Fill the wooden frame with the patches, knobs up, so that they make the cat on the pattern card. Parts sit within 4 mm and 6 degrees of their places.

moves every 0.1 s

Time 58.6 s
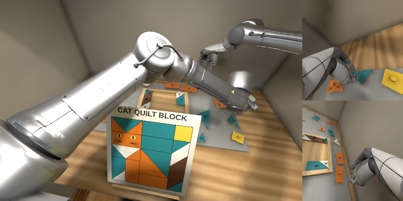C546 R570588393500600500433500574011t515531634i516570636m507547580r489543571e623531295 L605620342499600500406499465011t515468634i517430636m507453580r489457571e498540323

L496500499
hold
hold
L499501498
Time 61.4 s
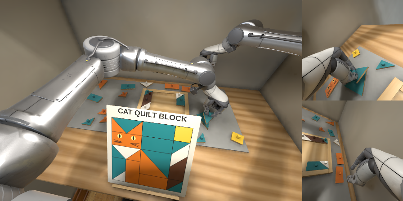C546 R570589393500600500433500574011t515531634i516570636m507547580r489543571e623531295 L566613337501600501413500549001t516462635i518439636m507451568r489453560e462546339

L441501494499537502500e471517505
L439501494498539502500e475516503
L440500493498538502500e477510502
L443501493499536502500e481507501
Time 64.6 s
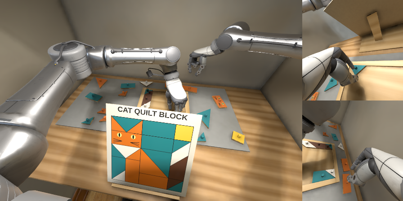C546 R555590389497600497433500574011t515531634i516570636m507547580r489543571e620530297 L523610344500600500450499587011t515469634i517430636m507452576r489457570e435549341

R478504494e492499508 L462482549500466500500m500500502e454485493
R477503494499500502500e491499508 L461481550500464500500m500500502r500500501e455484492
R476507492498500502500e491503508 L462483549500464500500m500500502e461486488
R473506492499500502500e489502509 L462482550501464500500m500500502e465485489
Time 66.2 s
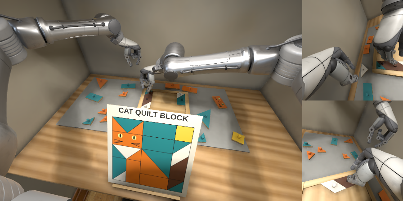C546 R490605372483597484434501575011t515531634i516570636m507547580r489543571e593537315 L476588408500600500413500451011t515468634i517430636m507453580r489457571e399530328

R440513483497501505500
R439513482497501505500e459518512
R438514481497501505500e453519511
R437515482497500504500e452519509
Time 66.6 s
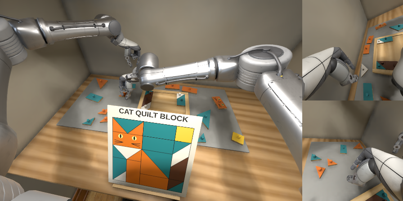C546 R462611364477595479434501575011t515531634i516570636m507547580r489543571e574546321 L476589408500600500413500451011t515468634i517430636m507453580r489457571e399531328

R439516482497500504500e450523505
R443518483498501504500e452524502
R457517488499501504500e464520499
R473517492499501503500
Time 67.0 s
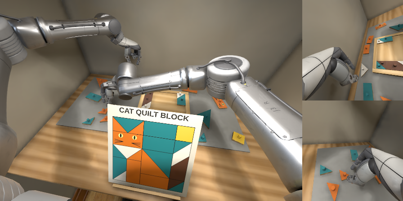C546 R440617358473593475434501575011t515531634i516570636m507547580r489543571e555554322 L477588408500600500413500451011t515468634i517430636m507453580r489457571e400530328

R488511496
hold
R501501499501500501500
hold
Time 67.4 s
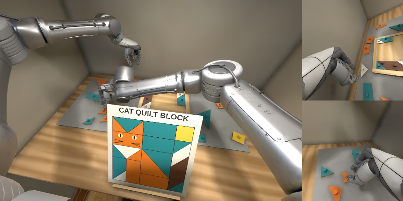C546 R438619358471593475435500576011t515531634i516570636m507547580r489543571e552557322 L477588408500600500413500451011t515468634i517430636m507453580r489457571e400530328

hold
hold
hold
R503500499 L502500498
L503500498
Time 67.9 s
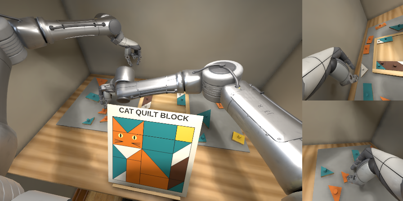C546 R438619358471593475435500576011t515531634i516570636m507547580r489543571e553557322 L477588408500600500413500451011t515468634i517430636m507453580r489457571e400530328

R503500499
hold
hold
hold
R496508495
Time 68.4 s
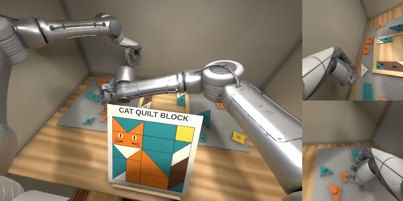C546 R439619358471593475435500576011t515531634i516570636m507547580r489543571e553557322 L477588408500600500413500451011t515468634i517430636m507453580r489457571e400530328

R493516493t500502500i500497500
R495517494t501505500i501493500
R498512497t501505500
R501508498t501505500i501493500 L501500498
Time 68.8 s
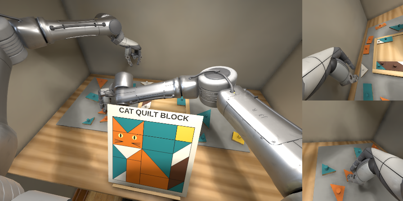C546 R436625356471593475435500576004t516535634i517564636m507547580r489543571e551562321 L477588408500600500413500451011t515468634i517430636m507453580r489457571e400530328

R501505498t501504500i501493500
Rt500499500
Rt501504499i501494498m500500499r500500499
Rt501510497i501491496m500500496r500500497
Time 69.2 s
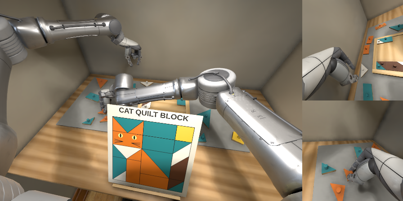C546 R436627356471593475435500576002t516535635i518560637m507547580r489543571e551563321 L477588407500600500413500451011t515468634i517430636m507453580r489457571e400530328

hold
Rt501512497i501491497m500500497r500500497
R501499499t501511497m500500497r500500497
R501493499t501510497i502490497m500500497r500500497
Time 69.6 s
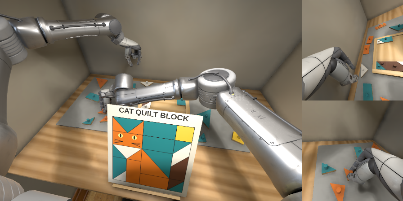C546 R436626356471593475435500576000t516538634i517561636m507547576r489543567e551563321 L477588407500600500413500451011t515468634i517430636m507453580r489457571e400530328

R503485498500499500500t501509497i502489496m500500497r500500497
R512477497500496500500t501509497m500500497r500501497e509475504
R524474496500491500500
R537475494500484500500t501510497i501490497m500500497r500501497
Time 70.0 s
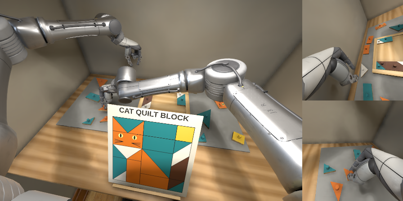C546 R441618356473593474430500571001t516537634i518560636m507548572r489544563e556554322 L477588407500600500413500451011t515468634i517430636m507453580r489457571e400530328

R547481492500480500500
R551489491500478500500t501510498m500500497r500501498
R552496490500476499500
R556500489499474499500m500501498r500502499
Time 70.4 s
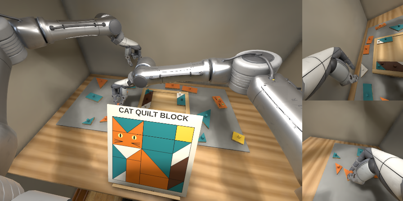C546 R462612352482593468411499546001t516537635i517561636m507548569r489545561e573550321 L477588407500600500413500451011t515468634i517430636m507453580r489457571e400530328

R561501488499472499500
R564501487499470500500
R564501487499470500500e525513492
R565501487499470499500e519506494
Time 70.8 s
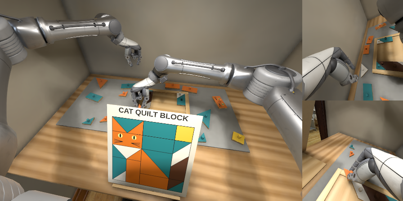C546 R489613347496593464400499506001t516537635i517561636m507549568r489547560e588558317 L477588407500600500413500451011t515468634i517430636m507453580r489457571e399530328

R565501487499470498500e517503494
R564501487498470499500e515503494
R564501487498470499500e514501494
R564501486499471499500e516499493
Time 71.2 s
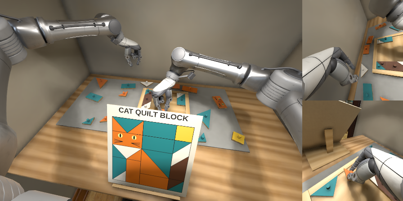C546 R517613342512593466407499463001t516537635i517561636m507549568r489547560e598559313 L477588407500600500413500451011t515468634i517430636m507453580r489457571e399530328

R559501487499473498500e513499494
R546505489499479498500e510500495
R530508493499486499500
R515506496499492499500
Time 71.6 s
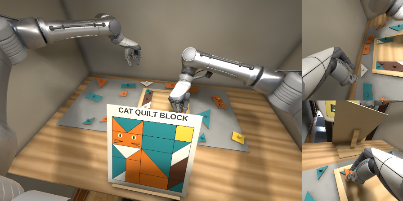C546 R537614338522593472422499437001t516537635i517561636m507549568r489547560e604559310 L477588407500600500413500451011t515468634i517430636m507453580r489457571e399530328

hold
hold
hold
hold
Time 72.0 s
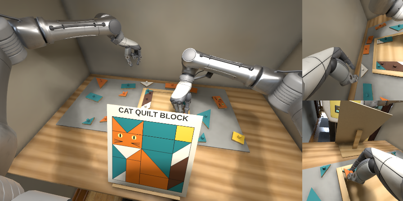C546 R539614338524593472424500435001t516537635i517561636m507549568r489547560e604559310 L477588407500600500413500451011t515468634i517430636m507453580r489457571e399530328

hold
L499503496500502502500
L495509490500507505500
L490516482500513510500
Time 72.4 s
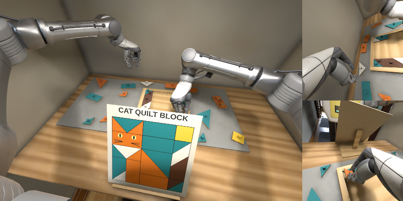C546 R539614338524593472424500435001t516537635i517561636m507549568r489547560e604559310 L475591405495600500410495458011t515468634i517430636m507453580r489457571e399530328

L483522473500519514500e498500499
L477528464499526517500e497497498
Rt501510497 L471530457497534519500e496500498
L465531452494540520500e496501498
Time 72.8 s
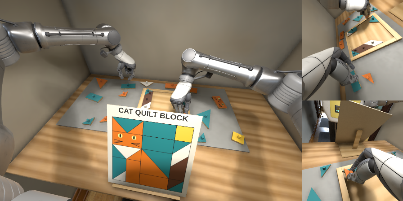C546 R539615338524593472424500435001t516537635i517561636m507549568r489547560e604559311 L463603389471595506404471499011t515468634i517430636m507453580r489457571e396530326

L460530448491544520500e495501497
L457526445488547518500e494500496
L456522444484549515500e494500496
L457517446481549512500e495501497
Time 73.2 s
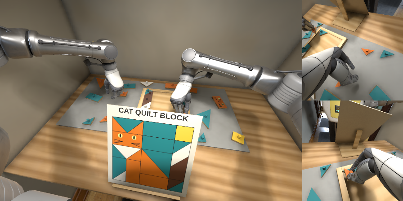C546 R539615338524593472424500435001t516537635i517561636m507549568r489547560e604559311 L443613367457589518438457565011t515468634i517430636m507453580r489457571e391530323

L459512448478547509500e495502497
L463508452477543507500e496500497
L468504457477538504500e497501498
L473501463478532502500e497501498
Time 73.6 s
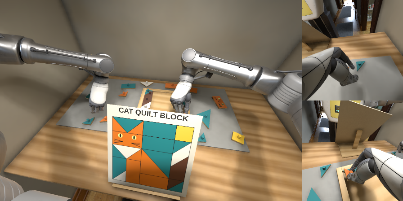C546 R539615338524593472424500435001t516537635i517561636m507549568r489547560e604559311 L428616347462591515493481598011t515468634i517430636m507453580r489457571e387530320

L478500470480525501500e499500499
L485500478485517501500
L492500486490510501500
L497500493
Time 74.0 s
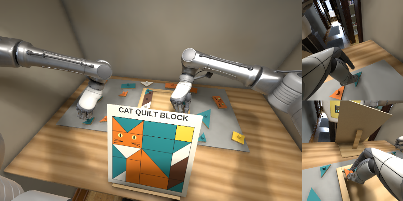C546 R539614338524593472424500435001t516537635i517561636m507549568r489547560e604559311 L422616339464593506516500599011t515468634i517430636m507453580r489457571e385530319

Rt501510497 L500500497499501501500
hold
hold
R501507498500501500500t501510497 L501509499
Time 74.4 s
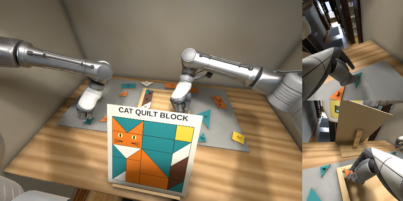C546 R539615338524593472424500435001t516537635i517561636m507549568r489547560e604559311 L422616339463593506516500599011t515468634i517430636m507453580r489457571e385530319

R500513498499501500500t501510497 L500517499
R500515499t501510497 L500519499
R500513499t501510497 L501517499t500499500i500503499
R501511499t501510497 L501515498t500496501i500506500
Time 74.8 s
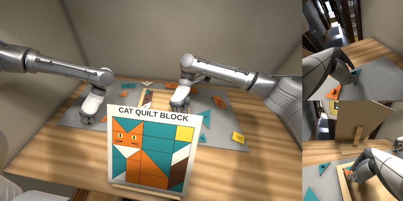C546 R538620338524592470424499435001t516537635i517561636m507549568r489547560e603563310 L422624339463593506516500599009t516468634i517432635m507453580r489457571e386534321

R501508498t501510497 L501512498t501496500
R501505496t501510497 L500508499t501495500i500505500
R502502494t501510497 L500504499t501494500i501506500
R502501494t501510497 Li501506500
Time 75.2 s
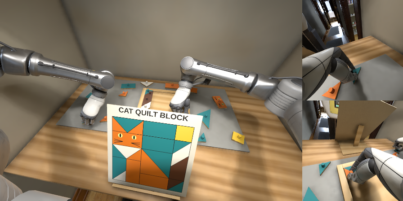C546 R539622336524592470424499435001t516537635i517561636m507549568r489547560e604564310 L422626339463593506516500599002t516463635i517437636m507453580r489457571e387536321

R501502496t500508498i501492498 Lt500497500i500501500
Rt500503499i500497499 L500502499t501495498i501506498
R501502499t500499500i500500499 Lt501491497i502510496m500500497r500500497
R501502498i500501500 Lt501491497i502511496
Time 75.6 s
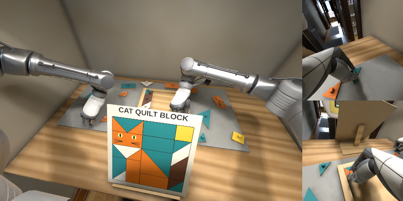C546 R539623336524593470424499435003t516536635i517561636m507549568r489547560e604564310 L422627339463593506516500599001t516462634i518438636m507452578r489457569e387536321

Ri500501500 L500500499t501491497m500500497r500500497
R500501499t500499500i500501500 L500494499t501492497m500500497r500500497
R500500500t500497500i500503500 L502486499t501493498i501508498m500500497r500500497e501489499
R501493499t499494499i499508499m500499503r500499503 L511478501500496500500t500495499i500505499m500500497r500500497e508485503
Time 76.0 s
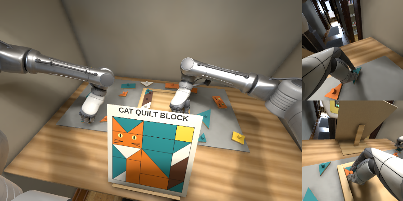C546 R539622336524592470424499435007t516534635i517564636m507549568r489547560e604565310 L423623339463593506515500599001t516463634i518438636m507452574r489457565e387534321

R503486498t499494499m500500505r500497506 L524473504500491500500m500500497r500499498
R510484499501497500500t500498500m500499508r500497507 L542475508500485500500
R519486498501492500500t500501500r500498507e505487499 L556482510499480500500t501494498i501506498m500500499r500499500
R535492491500487500500m499501504e514489493 L563491512499477500500t501493498i501507498
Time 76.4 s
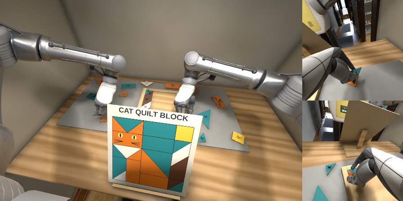C546 R545616335526593474429500429012t515531634i516571635m507547576r489543569e607561309 L442613342463593496491500600001t516463634i517439636m507452572r489455564e396530326

R549498483500483500500i500499500m499500502r500500503e523489487 L565498512500476500500t501492497i501507497m500500499r500499499
R557501477500481500500m500500502e528482483 L566500511500476500500t501491497i501508497m500500498
R558500476500480499500m500500502r500500501e526470483 L565501511500476500500t501490497i501509497m500500497r500499498
R557500477500480499500m500500502e523464483 L564501511501475499500t501491498r500499498
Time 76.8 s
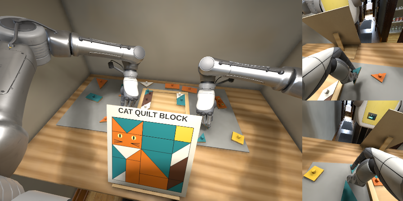C546 R569616327532593483452500412011t515531634i516570635m507548578r489543571e619552301 L470613347465592483456500590001t516462634i517439636m507452570r489454562e413533335

R557500477499480499500m500500502e522465480 L563501511501475499500t501491498m500499498r500499498e535507511
R556500477499480499500e522471478 L563501512501476499500t501491498e535507509
R552501479500481500500e519473478 L563501512501476499500e535507508
R540508484500486500500e513485484 L563502511501475499500e532511507
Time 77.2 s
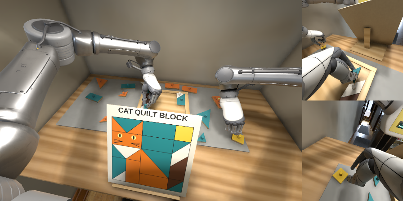C546 R592616318535593492478500402011t515531634i516570635m507547580r489543571e629539291 L498612352473592472427499569001t516462635i517439636m507451569r489453561e428536339

R526514489499491499500e508499491 L563502511501475498500e527516505
R512511494 L562502512501476498500
R503504498500498499500 L561502512501476499500e527516502
L560501510501476499500e529513502
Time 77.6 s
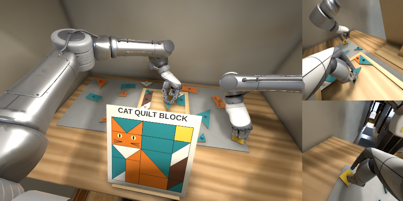C546 R597620316536593494484500401011t515531634i516570635m507547580r489543571e631539288 L525613357484592465408499539001t516462635i517439636m507451569r489453561e441542341

L556502509501477499500e529505499
L543505507501482499500e524503498
L527508504501488498500e515505499
L512506502
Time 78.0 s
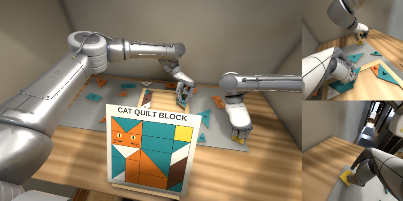C546 R597620316536593494484500401011t515531634i516570635m507547580r489543571e631539288 L542614360493592462401500517001t516462635i517439636m507451569r489453561e451543341

L502503500501498499500
Lt501492497i501508497
Lt501495498i501505498m500501501r500501501
Lt501496499m500501502r500501502
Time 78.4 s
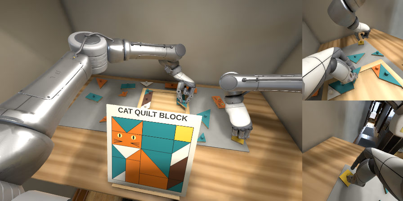C546 R597620316536593494484500401011t515531634i516570635m507547580r489543571e631539288 L543615360494592462401500516001t516463634i517438636m507452569r489454561e451544341

L499501499501500500500t501495499m500501503r500501503
R498500499 Lm500501503
R497500499
hold
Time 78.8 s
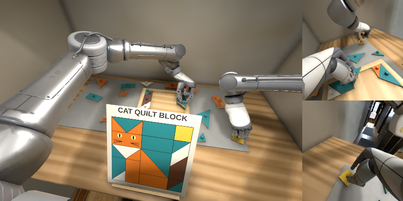C546 R596620316536593494484500401011t515531634i516570635m507547580r489543571e631539288 L543615360494593463401500516001t516463634i517438636m507453572r489455564e451543341

hold
L499500499
hold
R501505499 L498503500m500500501r500501501
R504511499 L497510500500501500500
R504515499t500503500i500497500 L497514500500502500500
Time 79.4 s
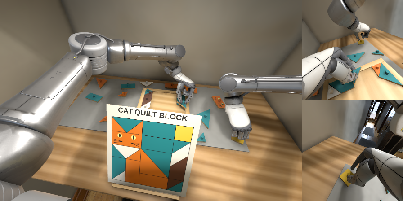C546 R598622316536593494484500401011t515531634i516570635m507547580r489543571e631540288 L542617360493593463401500517001t516463634i517438636m507453573r489456565e452545341

R502514499t500504500i500496500 L498514499
R500510499i500496500 L498512499
R499506499t501504500i501495500 L499509499
Ri501495500 L500506499
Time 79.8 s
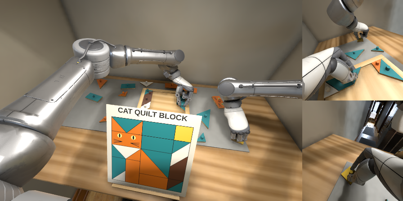C546 R598627316537593494484500401005t516535634i517565635m507547580r489543571e631543288 L542622360493593463402500518001t516463634i517438636m507453573r489456565e452549341

R499501499t501503500i501495500 L501503500
Rt501504500i500499500 L502502501
Rt500503499i500496499
Rt501507498i501492497m500500497r500500497 L500501500t500497499i500502499
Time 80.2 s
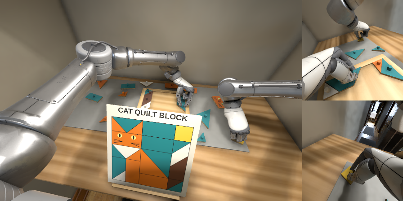C546 R598627316537593494484500401002t516537634i517563636m507548580r489543571e631543288 L543623361493593463402500518001t516463634i517438636m507453573r489456565e454550341

Rt500507498i501491497 L500501500t500499500i500499500
R499497499t501508498i502491497m500500497r500500497 Lt500501500
R499491499t500508498m500500497r500500497 L499501499
R494482500500502500500t500506498i501494498m500500497r500500497 L499501499t500501500i500499500
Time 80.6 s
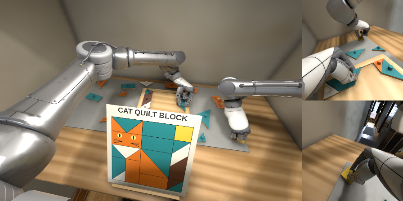C546 R598625316536593494484500401001t516537634i518562635m507548576r489543567e631542288 L543623361493593463402500518003t516464635i517437636m507453574r489456565e454550340

R485474503500505500500t500504499i500496499m500500497r500500497 Lt500501500i500498500
R469473508500510500500t500504499m500500497r500501498e485484514 L498497499t499505500i499494500
R451479513500515499500t500505499 L498490499t499507500i499494500m500500502r500501503e502492500
R438487515499519499500i501494498 L492484499t499504500m500501504r500501505
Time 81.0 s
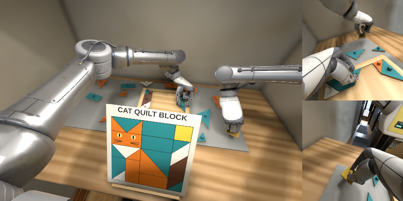C546 R585614320536593489470500404002t516537634i517562636m507548572r489544564e626536293 L543621361493593463402500518010t515469635i517433635m507453574r489456566e454548341

R434495516499520500500t501507498r500501500 L481483499501502499500t500500499m500500505
R434499516500520501500t501508498i501493498m500500499r500501499e467507528 L465488501503505499500t500498500m500501503r500500503
R434500516501521501500t501509497i501492497m500500498r500501498e467505525 L448494507504509499500t500499500m500500502
R434501516501521501500t500509497m500500497e466505523 L437498510505512499500m499500502r500500501e461496499
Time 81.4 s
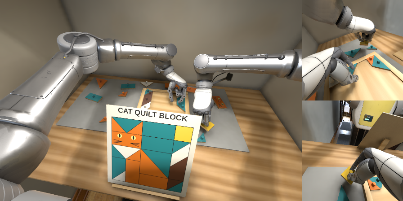C546 R557613326531592479443500418001t516538634i517562636m507548571r489545563e612538305 L529616363492594468403500525010t515469634i517431636m507454579r489457571e441544341

R434501516500521501500t500508497r500501498e465506522 L432500511505514498500e460499497
R435501516500521501500t500508498m500501498e465506519 L431500511505514498500e460500496
R435501516501520501500e466506517 L432501511505514499500e464502494
R436501516501520501500e466506515 L432500511505514499500e465502492
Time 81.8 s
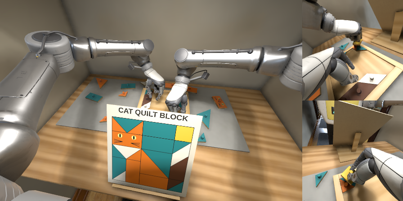C546 R529612333524592470421500438002t516537634i517561635m507549569r489546561e597540314 L500616368490597478410500544010t515469634i517430636m506453580r489457571e422542338

R436501516501521501500t500509498m500500499r500500499e465505514 L432500511504513498500e467503491
R437501515501521501500t500509498e465504512 L432500512504513498500e471501491
R438501515501520501500t500509498e465503510 L432501512504514498500e474504490
R448503512501517502500t500509497e470504508 L432501511504514497500e476505491
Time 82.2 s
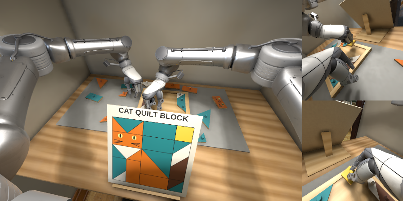C546 R502612340514592464407500464001t516538635i517561635m507549568r489546560e581541319 L471616374491599487421500561011t515469634i517430636m506453580r489457571e407543333

R464507508502512502500t500509497e479505505 L431501511504514497500e477503489
R481508504502507501500t500508497 L432500512504514497500e482502490
R493505501t500508497 L433500511504514497500e486503493
Rt500507498i501493498 L434500511503513497500e491505496
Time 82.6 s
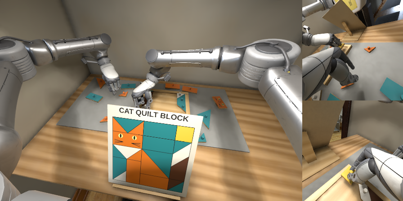C546 R491615343510593463403500475001t516538634i517561635m507549568r489546560e575542321 L442616380496600495435501576011t515469634i517430636m506453580r489457571e396544328

Rt500504499i501496499m500499501r500500501 L434501511503513497500e495507498
Rt500504499m500499503r500499503 L443505509503511498500
Rt500504499m500499504r500499504 L461512506502508499500
Rt500504499i500496499 L478513503501505500500
